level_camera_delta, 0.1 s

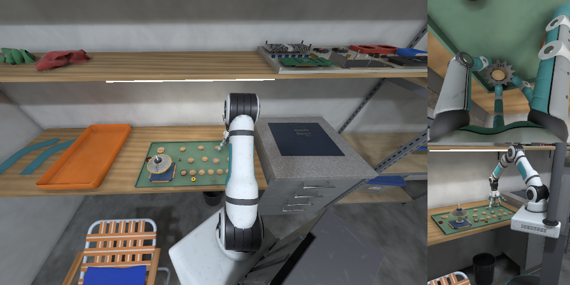R 130 745 722, 14 99 5, -21 -2 98, 55, tips 0 -35 147, 109 -35 133, 21 29 147, -20 28 147, -109 -36 133. Base. Camera 781, 0 71 70, 100 0 0

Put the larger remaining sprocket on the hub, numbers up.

R500492500498500504485t500502500i499500500m499498500r501499500l500500500 B500500500
